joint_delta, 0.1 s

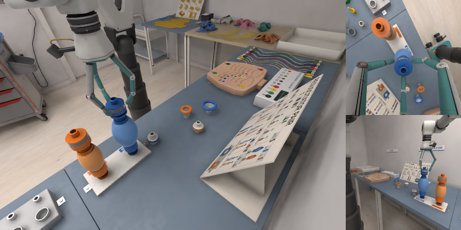R joints 78 72 -79 107 -94 91 95, 444 -335 250, -1 0 -100, -49 87 0, 60, tips 0 -37 199, 32 18 199, -31 18 199. Torso joints 474. Base. Camera 844 -484 540, -54 52 -67, 73 68 -6

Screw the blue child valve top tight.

R496498506500498503151499t500500500i500500500m500500500 B500500500
